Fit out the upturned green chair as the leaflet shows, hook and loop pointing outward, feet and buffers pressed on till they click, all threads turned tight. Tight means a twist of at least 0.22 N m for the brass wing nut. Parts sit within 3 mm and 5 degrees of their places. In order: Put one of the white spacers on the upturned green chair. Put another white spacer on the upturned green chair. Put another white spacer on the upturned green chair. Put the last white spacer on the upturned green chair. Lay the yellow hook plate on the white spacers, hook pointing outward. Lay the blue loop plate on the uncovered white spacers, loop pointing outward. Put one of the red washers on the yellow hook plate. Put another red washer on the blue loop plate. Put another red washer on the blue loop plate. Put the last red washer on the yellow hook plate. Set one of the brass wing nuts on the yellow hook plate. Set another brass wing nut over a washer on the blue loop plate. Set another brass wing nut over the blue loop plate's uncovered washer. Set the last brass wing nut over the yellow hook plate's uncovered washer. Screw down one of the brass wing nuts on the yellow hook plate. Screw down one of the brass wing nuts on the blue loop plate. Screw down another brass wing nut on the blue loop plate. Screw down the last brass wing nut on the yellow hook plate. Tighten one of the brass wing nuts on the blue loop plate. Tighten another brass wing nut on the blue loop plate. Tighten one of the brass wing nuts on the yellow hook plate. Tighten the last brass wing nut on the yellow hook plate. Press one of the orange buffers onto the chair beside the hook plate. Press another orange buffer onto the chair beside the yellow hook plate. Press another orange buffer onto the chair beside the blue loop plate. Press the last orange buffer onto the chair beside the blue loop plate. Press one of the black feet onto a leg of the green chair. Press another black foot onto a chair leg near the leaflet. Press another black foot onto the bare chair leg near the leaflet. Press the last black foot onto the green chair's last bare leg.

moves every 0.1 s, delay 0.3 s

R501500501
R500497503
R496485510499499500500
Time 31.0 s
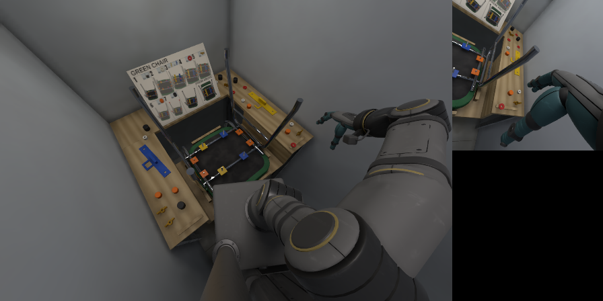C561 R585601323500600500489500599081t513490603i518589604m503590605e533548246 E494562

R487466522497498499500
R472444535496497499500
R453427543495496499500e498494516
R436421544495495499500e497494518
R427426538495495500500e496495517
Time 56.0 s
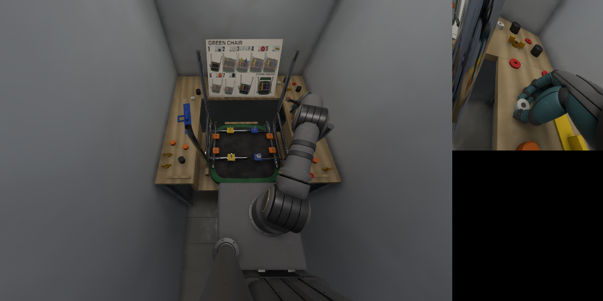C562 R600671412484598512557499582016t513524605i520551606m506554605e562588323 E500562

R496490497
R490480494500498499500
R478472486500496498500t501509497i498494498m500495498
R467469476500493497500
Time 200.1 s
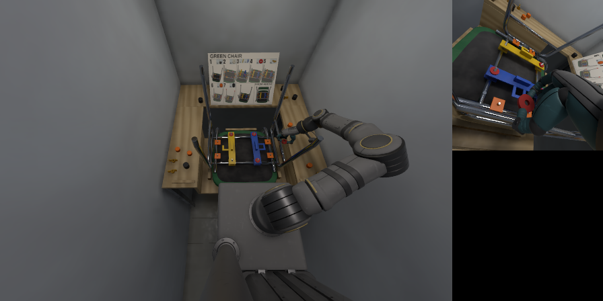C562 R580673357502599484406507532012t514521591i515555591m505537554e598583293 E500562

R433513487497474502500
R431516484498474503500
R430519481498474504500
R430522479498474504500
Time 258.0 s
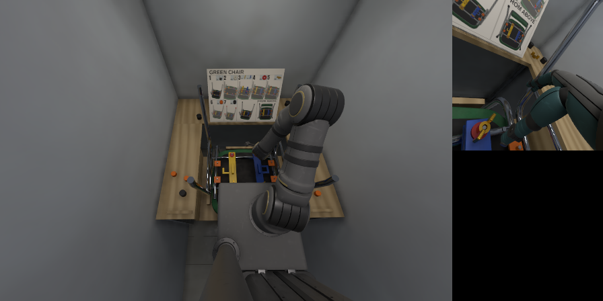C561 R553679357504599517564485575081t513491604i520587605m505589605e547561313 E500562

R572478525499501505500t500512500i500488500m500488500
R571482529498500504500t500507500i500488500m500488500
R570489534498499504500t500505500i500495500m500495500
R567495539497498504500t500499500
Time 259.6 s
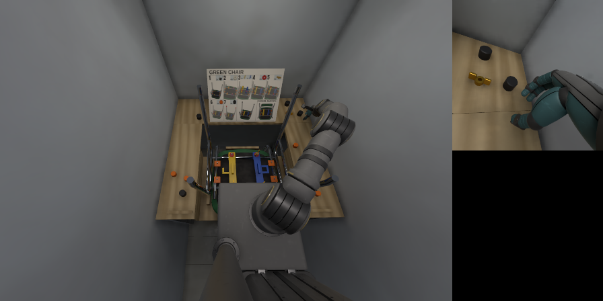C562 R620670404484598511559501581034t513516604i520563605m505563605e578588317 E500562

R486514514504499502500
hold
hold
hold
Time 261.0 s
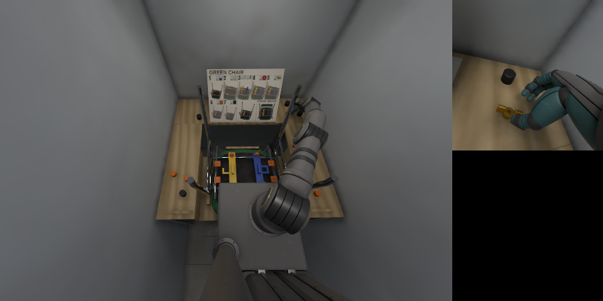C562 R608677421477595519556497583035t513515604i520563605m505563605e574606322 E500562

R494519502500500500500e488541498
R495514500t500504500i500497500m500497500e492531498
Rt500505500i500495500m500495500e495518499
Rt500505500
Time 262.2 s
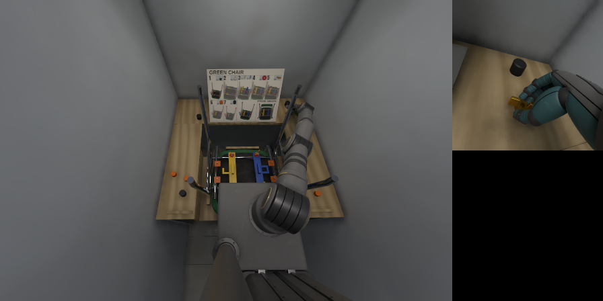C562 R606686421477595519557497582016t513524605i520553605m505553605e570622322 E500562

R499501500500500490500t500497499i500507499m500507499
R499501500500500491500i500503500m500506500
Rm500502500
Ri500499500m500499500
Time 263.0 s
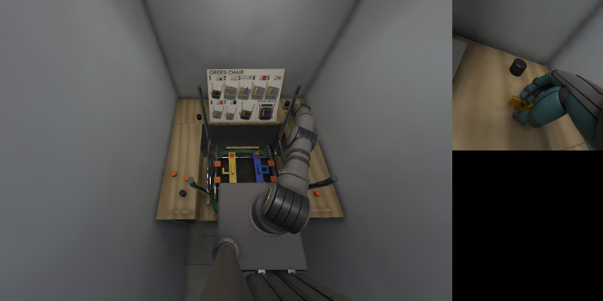C563 R607693416486597520557492582022t514522604i520557605m505557605e571619318 E500562

Rt499504500m500496500
Rt499505500i500495500m500495500
Ri500495500m500495500
Rt499499500i500497500m500495500
Rt499502499i500499499m500500499
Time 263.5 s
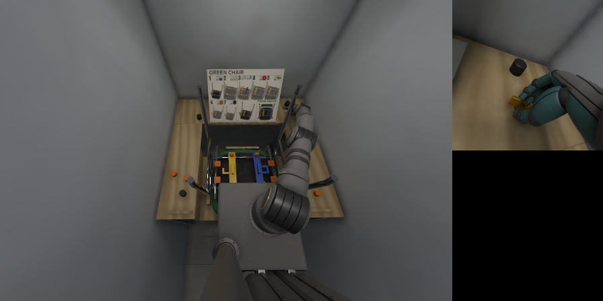C563 R607693416486597519557492582016t513524604i520552605m505553605e571619318 E500562

Rt500508498i499497499m500498499
Rt500514496i499495498m500497498
Rt501516496i499493498m500494498
Rt501514496
hold
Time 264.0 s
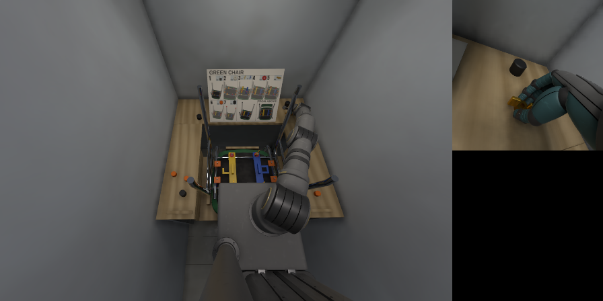C563 R607693416486597519557492582014t513525605i520550605m505551605e571619318 E500562

Ri498492497m499494497
hold
hold
hold
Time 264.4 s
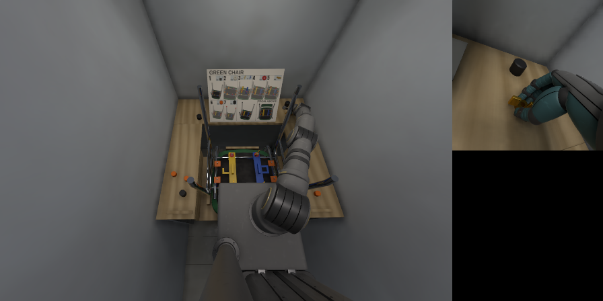C563 R607693416486597519557492582011t513527604i521550605m506551605e571619318 E500562

R503492497
R507483491498498500500
R517475478496496500500
R524473464493494500500
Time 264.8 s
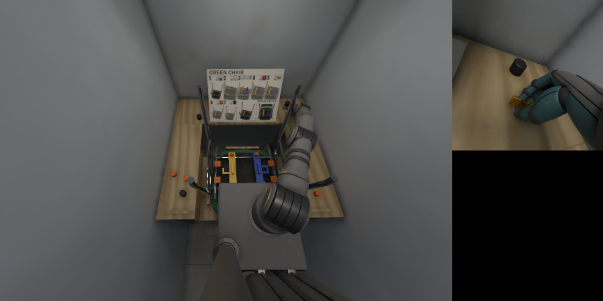C563 R607693416486597519557492582010t513527604i520550605m505550605e571619318 E500562

R529476451490491501500
R530481442489490501500
R527485436489489502500
R521488432489488502500
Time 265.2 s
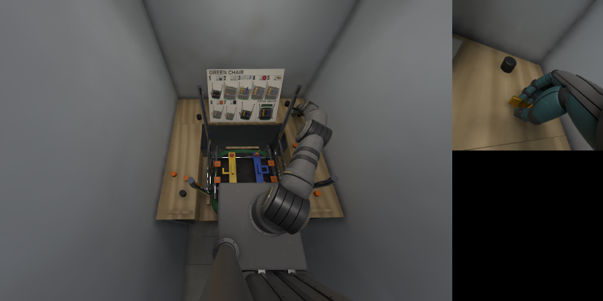C563 R612686409485598514553496584011t513527604i520550605m505550605e576608316 E500562

R510489430490488502500
R498489430492489503500
R481489434495490503500
R466489440497491503500
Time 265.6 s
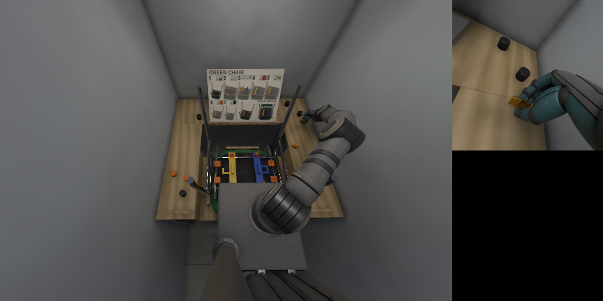C563 R620682388483599501543507590011t513527604i520550605m505550605e586594306 E500562

R453489448499492502500
R443490455501492502500
R437492462503493502500
R433494468504493502500
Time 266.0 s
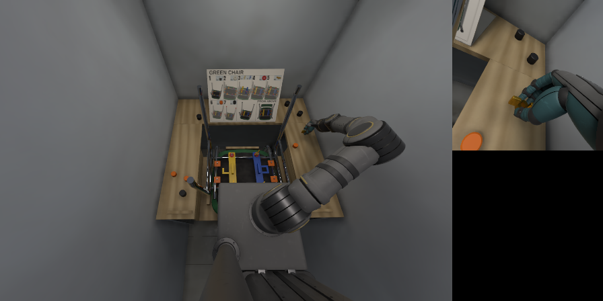C563 R614678368481598494533512594011t513527604i520550605m505550605e591581293 E500562

R430496473504493501500
R429497478504492501500
R428500481504491501500
R427502484505490502500
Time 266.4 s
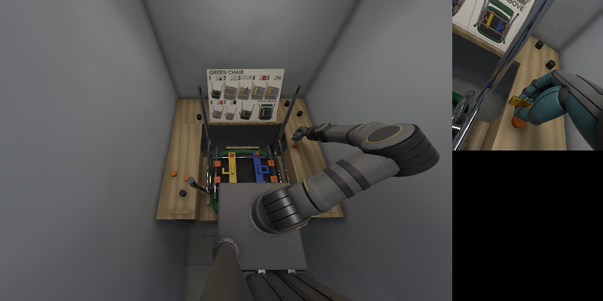C563 R595676356480598496525509596011t513527604i520550605m505550605e589570283 E500562

R427505487505489502500
R427507489505489502500
R427510492504487502500
R428512493503486502500
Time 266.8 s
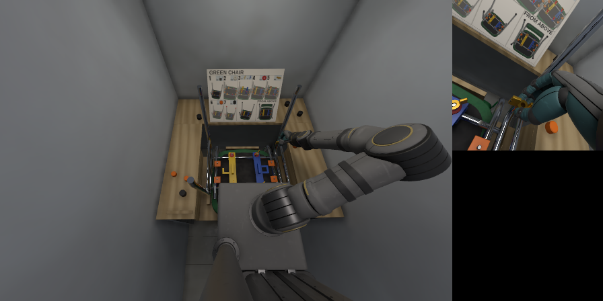C563 R572676350480598499516505599011t513527604i520550605m505550605e587566279 E500562

R428515496503485502500
R428518497503484502500e495524539
R430522498503483502500e493530543
R432525499502483502500e490534544
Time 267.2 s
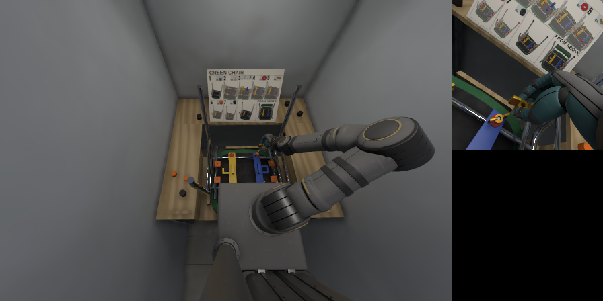C563 R549679348478598500502500600011t513527604i520550605m505550605e586568285 E500562

R437529500502483501500e487538544
R443531501501484501500
R457530501501486501500
R472526500501490501500
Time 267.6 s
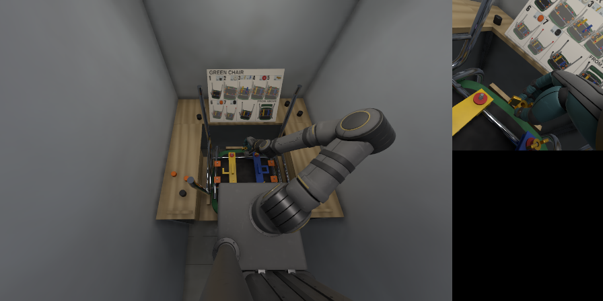C562 R527680352476597499483497599011t513527604i520550605m505550605e583570303 E500562

R485518500
R494510500500497500500
hold
hold
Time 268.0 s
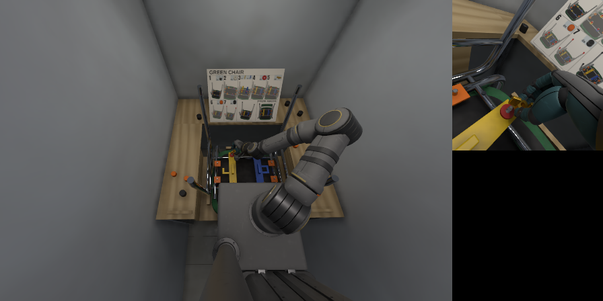C561 R508692354476597497470496595011t513527604i520550605m505550605e574584315 E500562

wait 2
R497499500
R495500499501500500500
hold
R497501499
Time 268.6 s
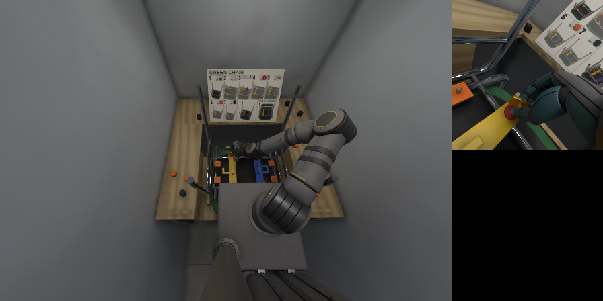C562 R512691352476597496468496595011t513527604i520550605m505550605e579584316 E500562

R499502500
R500503500t500514495m501495498
R500504500
R500504500
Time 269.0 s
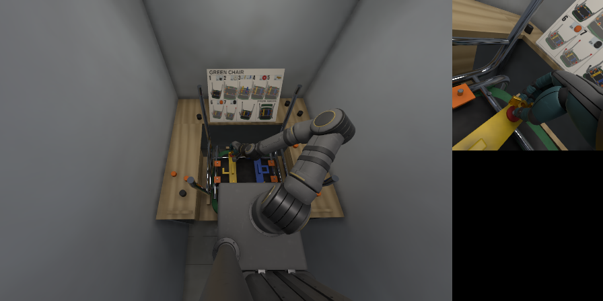C562 R511691352476597497468495595011t513527604i520550605m505550605e578584317 E500562

R500505500t501511497i499494498m500496499
R500506500t501509497i499495498
Rt501510497i498494498
Rt501511497i498493498
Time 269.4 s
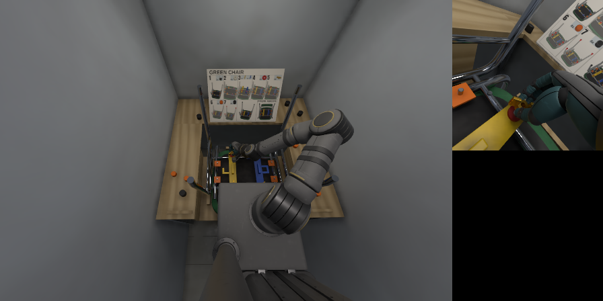C562 R511692352476597497468495595011t512527604i520550605m506551605e578585317 E500562

Rt501512496i498492497m499494498
Ri498491497
Rt501512496
hold
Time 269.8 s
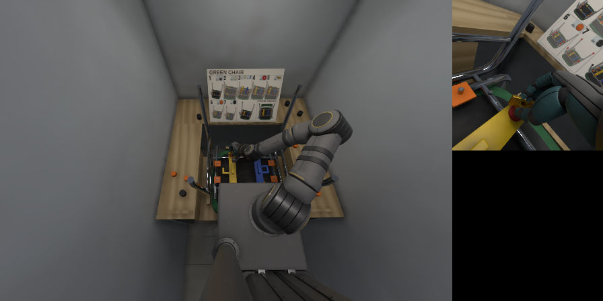C562 R510693352476597497468495595011t513527604i520551605m506551605e578586318 E500562

R501502499
R501499500
R501495500
R503492500
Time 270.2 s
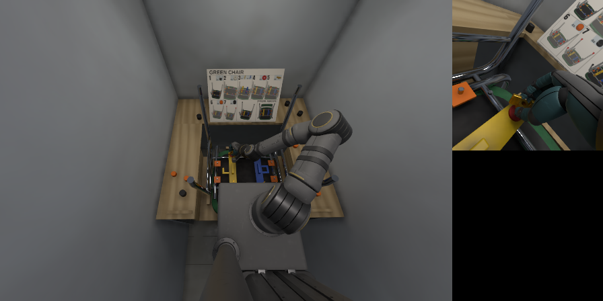C562 R510693352476597497468495595010t514528604i520551605m505551605e578586318 E500562

R504490501
Rt500508498i499493498m500496498
hold
R501498501
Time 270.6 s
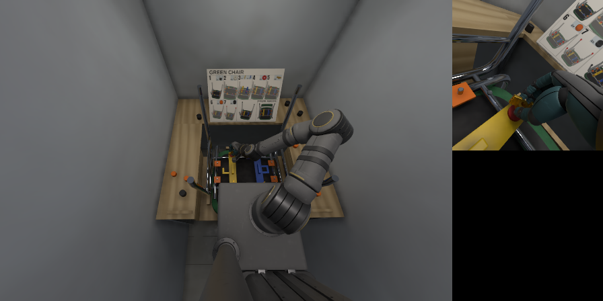C562 R511692352476597497468495595011t514528604i520551605m505551605e578585317 E500562

hold
hold
R499501500499500502500
R498502499498500504500
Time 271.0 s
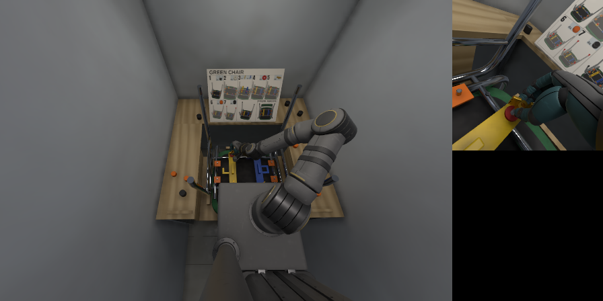C562 R512690352476597497468495595011t513526604i520550605m505550605e578583316 E500562

R498503499498500504500
R499503500
R499503500
R500503500
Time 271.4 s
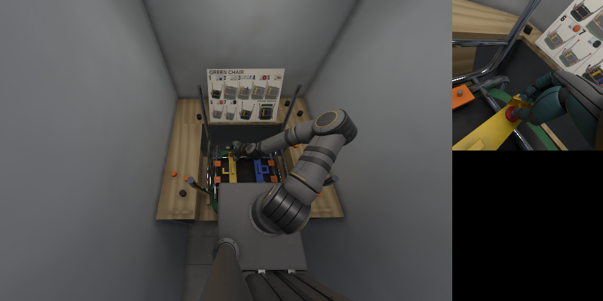C562 R511690352474596496468496595011t513526604i520550605m505550605e579584316 E500562

R500503500
R500504500
R500505500
R500506500
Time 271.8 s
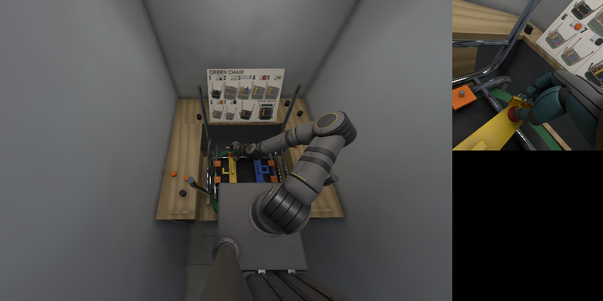C562 R511691352473596495468496595011t513526604i520550605m505550605e580586316 E500562

hold
hold
hold
hold
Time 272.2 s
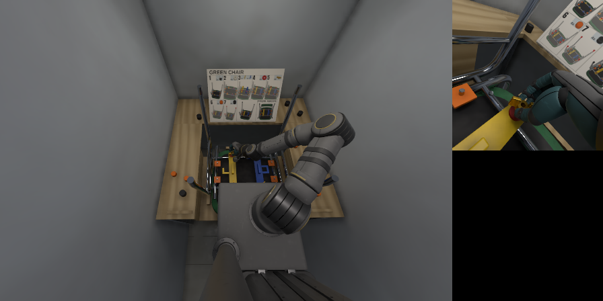C562 R511693352473596495468496595011t513526604i520550605m505550605e580587316 E500562

R501501500497500501500
R501501499494500501500
R501502499
R500502499496501501500
R499502499498507501500
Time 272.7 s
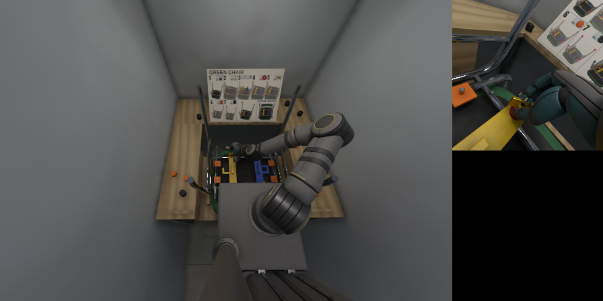C562 R511693352472596494468496595011t513526604i520550605m505550605e580588316 E500562

R499502499499515500500t502511497
R499501498500521499500t503512496i499493497m500495498e494505506
R499500498500524499500t503513496i499492497m500494498
R499500498500526499500
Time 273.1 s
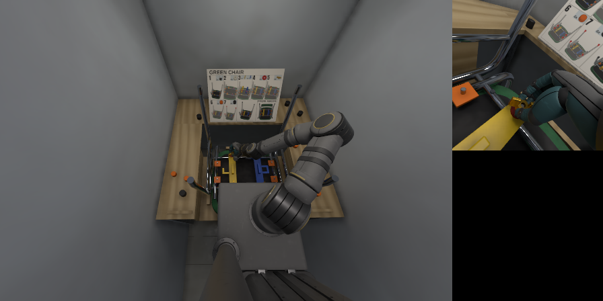C562 R511694352471595490470500595011t512527604i520550605m505551605e579587317 E500562

R499499498500525499500
R499499498500518499500
Rt502510497i498494498m500495498
Rt501503499i499498499m500498499
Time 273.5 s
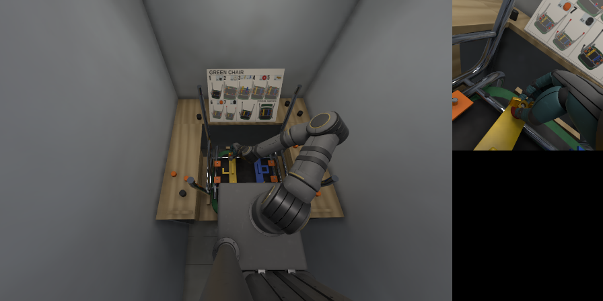C562 R511694352470595497493501600011t512527604i520550605m505551605e577589319 E500562

R499499499t500499500i500501500m500501500
Rt500499500m500501500
Rt500498500i500502500m500502500
Rt500497500i500502500m500502500
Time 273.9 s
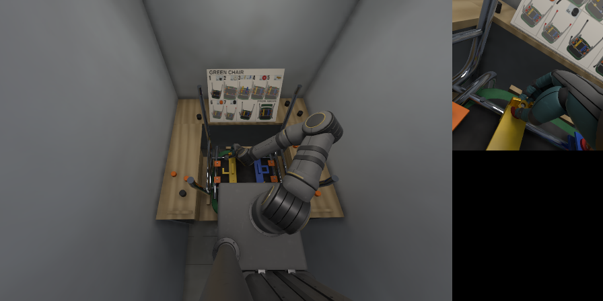C562 R511694352471596502508501600011t512527604i520550605m505551605e575590320 E500562

R500499500t500494500i500507500m500505500
Rt501493500i500510500m500509500
Ri500508500m500509499
Rm500504500
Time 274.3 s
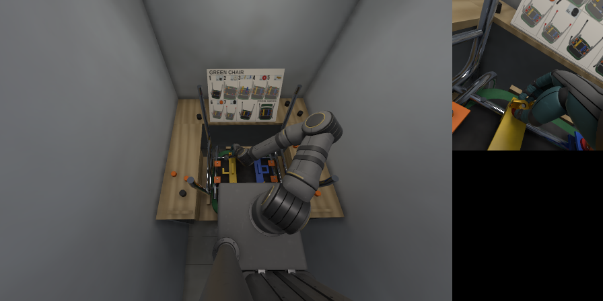C562 R510694352471596502509501600016t512525604i520552605m505554605e575590320 E500562

Rt500498500
hold
hold
hold
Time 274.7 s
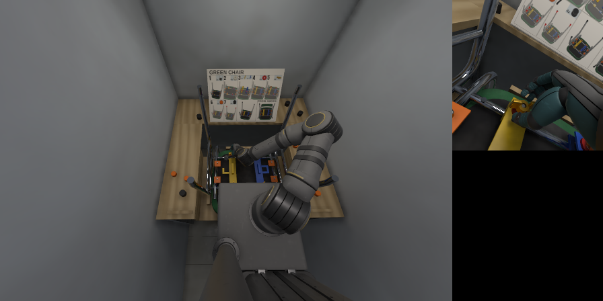C562 R510694352471596502509501600032t513518604i520562605m505563605e575590320 E500562

R500492501
R500484502
R500475503
R500471503
R501474501e501475490
R501479500
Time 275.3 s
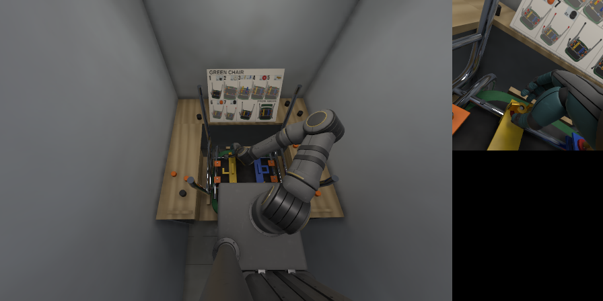C562 R510691352471596502509501600032t513517604i520562605m505562605e575588320 E500562

hold
hold
R500498500
hold
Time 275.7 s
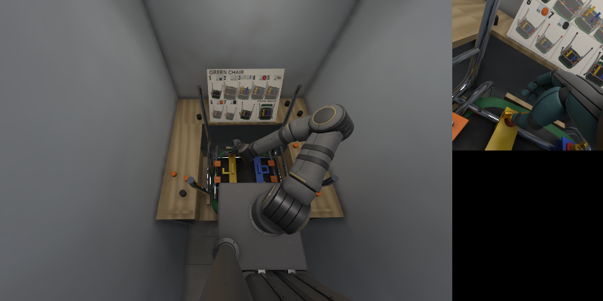C562 R510683352471596502508501600032t513517604i520562605m505562605e575580317 E500562

hold
Rt504502500i500503500
Rt524513498i501519499m501511502
Rt541531488i502538492m500532501
Rt541547474i502546484m499549493
Rt519554463i501537481m498551482
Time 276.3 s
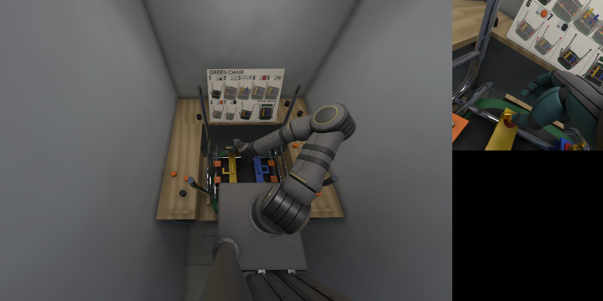C562 R510683352471596502509501600032t513517604i520562605m505562605e575579316 E500562

Rt497545467m499533484
Ri500509492
Rt496509492i499501500m500503498
Rt496496504i494481514m499482510
